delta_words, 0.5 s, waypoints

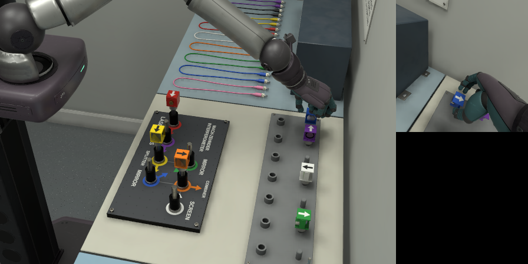R 312 844 1109, 6 97 25, 98 0 -22, 43, tips 15 18 124, 24 76 126, 6 75 125, -10 40 66, -21 39 60. Base. Camera 915, 0 64 77, 100 0 0

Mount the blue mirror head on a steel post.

R down 7 close 17t500508500i500489500m501490500r500500500l500500500 B500500500
